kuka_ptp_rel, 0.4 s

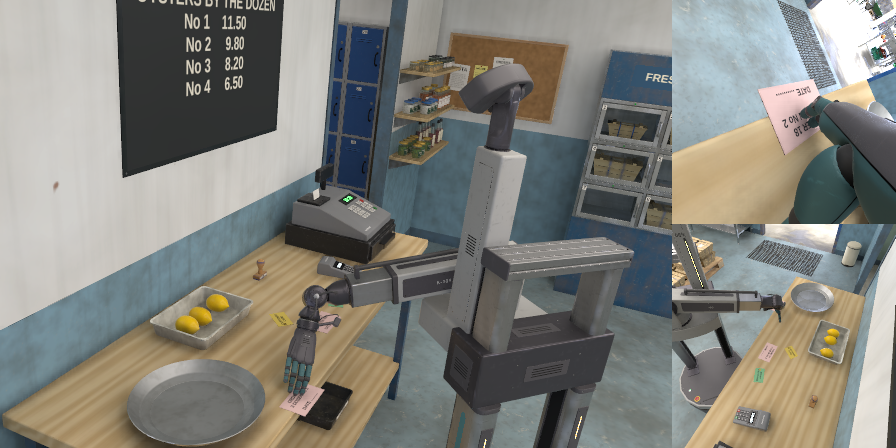R joints -81 80 103 -148 65 86, 59 629 902, 16 18 -97, -94 33 -10, 93, tips 15 -37 105, 21 130 99, 4 131 103, -13 132 99, -32 124 77. Torso joints 711. Camera -1243 1150 1895, 85 -39 -35, -38 -92 9

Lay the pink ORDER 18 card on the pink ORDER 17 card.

PTP_REL {A1 -0.11, A2 3.07, A3 -4.6, A4 -0.71, A5 2.56, A6 1.84}
SET_middle({middle_x -0.3, middle_y 1.4, middle_z -0.2})
